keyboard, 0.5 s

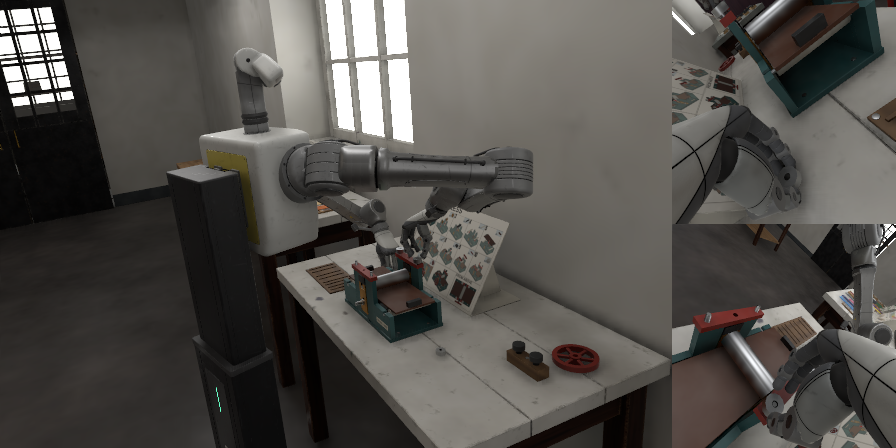R 181 593 1481, 0 100 0, -72 0 70, 28, tips 15 29 133, 26 70 134, 7 78 136, -12 70 131. L 106 776 1783, 0 100 -1, -39 1 92, 22, tips 15 -31 135, 25 -69 136, 7 -68 136, -12 -67 132. Base. Camera 794, -3 31 95, 99 11 0

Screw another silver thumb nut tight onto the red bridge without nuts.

R> r3 z9 thumb -1 0 1 index -1 0 1 middle 0 -3 0 ring 0 2 0 L> f1 x18 thumb 1 -19 -5 index -1 10 -3 middle 0 5 -2 ring 0 1 0
